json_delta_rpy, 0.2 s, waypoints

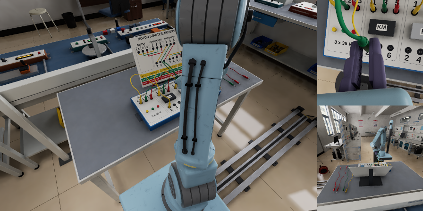R 428 -227 1023, 68 21 -70, 29 -96 -1, 10. Base. Head -32 49. Camera 6 144 1481, 56 -34 -76, -52 -85 0

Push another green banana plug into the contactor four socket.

{"arm": {"position": {"x": 0.9, "y": -2.8, "z": -39.7}, "rotation": {"roll": 1.8, "pitch": -7.1, "yaw": 7.0}, "grip": 0.00}}
